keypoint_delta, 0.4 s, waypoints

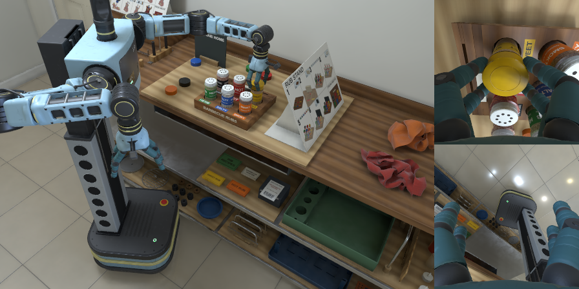R -209 713 693, 0 100 0, -97 0 -23, 112, tips 19 -66 131, 19 66 131, -19 66 131, -19 -66 131. L 189 820 1291, 1 100 1, -54 1 -84, 40, tips 20 27 130, 19 -30 131, -19 -28 131, -19 25 130. Base. Camera 966, 1 67 74, 100 -2 0

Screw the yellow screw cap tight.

R501500500500500500500500500t500500500i500500500m500500500r500500500 L502509503486499545511500450t499472488i500544477m500543477r500457476 B500500500
